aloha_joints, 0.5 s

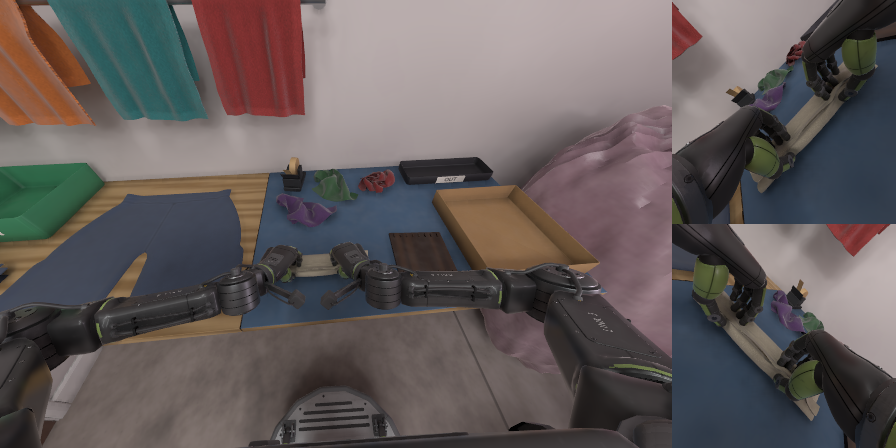R joints 55 37 -89 121 3 -67 77, 447 -29 806, 29 13 -95, 89 34 32, 12, tips 16 36 123, 21 62 125, 4 65 125, -13 60 122, -28 62 109. L joints 51 48 -83 125 6 -61 73, 445 95 805, 27 -10 -96, -90 32 -29, 20, tips 16 -32 123, 21 -67 125, 4 -67 125, -13 -63 121, -28 -65 109. Torso joints 374. Base. Head -3 46. Camera 101 -4 1344, 69 -4 -72, -5 -100 0
[0.898, 0.840, -1.457, 2.181, 0.103, -1.069, 1.267, 0.21, 0.016, -0.032, 0.123, 0.021, -0.067, 0.125, 0.004, -0.067, 0.125, -0.013, -0.063, 0.121, -0.028, -0.065, 0.109, 0.969, 0.639, -1.553, 2.113, 0.050, -1.166, 1.346, 0.13, 0.016, 0.036, 0.123, 0.021, 0.062, 0.125, 0.004, 0.065, 0.125, -0.013, 0.060, 0.122, -0.028, 0.062, 0.109, 0.374, 0.000, 0.000, 0.000, -0.051, 0.805]

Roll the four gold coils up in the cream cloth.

[0.822, 0.867, -1.455, 2.209, -0.066, -1.041, 1.326, 0.11, 0.016, -0.037, 0.122, 0.021, -0.061, 0.124, 0.004, -0.063, 0.125, -0.013, -0.062, 0.121, -0.028, -0.063, 0.109, 0.914, 0.658, -1.564, 2.136, -0.091, -1.159, 1.389, 0.00, 0.016, 0.040, 0.122, 0.021, 0.058, 0.124, 0.004, 0.061, 0.124, -0.013, 0.059, 0.122, -0.028, 0.061, 0.109, 0.374, 0.000, 0.000, 0.000, -0.051, 0.805]
